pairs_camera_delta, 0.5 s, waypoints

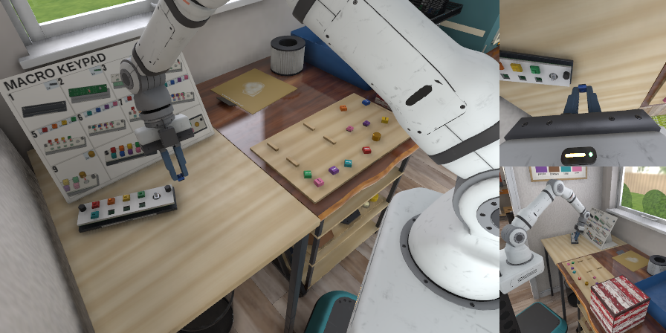R -162 14 714, 23 89 40, 86 -38 34, 14. Base. Camera 577, -4 -72 -70

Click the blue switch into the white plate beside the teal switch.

position x=-113 y=+39 z=-31 rotation rx=-0.1 ry=+7.7 rz=+8.2 grip=-14 | base forward=+0 left=+0 turn_left=+0.0
